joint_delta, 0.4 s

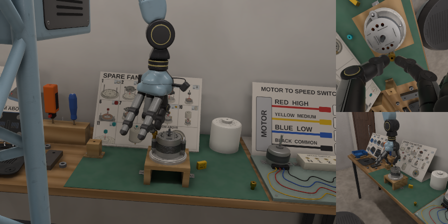R joints 3 58 -20 117 -113 -18 -56, 561 -185 956, -1 0 -100, -92 39 1, 8, tips 0 -17 175, 30 125 157, 0 15 178, -30 123 159. Torso joints 795. Base. Camera -286 -278 1285, 95 6 -32, 9 -99 6

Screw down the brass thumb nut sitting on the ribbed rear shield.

R583482592502330565142499t500500500i500500500m500500500r500502498 B500500500
